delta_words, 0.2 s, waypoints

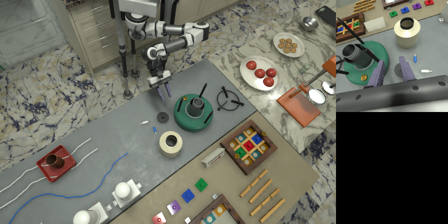R 80 898 514, 40 67 -62, -84 1 -54, 34. Base. Camera 1104, 9 90 43, 100 -10 0

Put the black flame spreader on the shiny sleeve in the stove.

R left 16 down 49 near 1 tipaway 0 B500500500
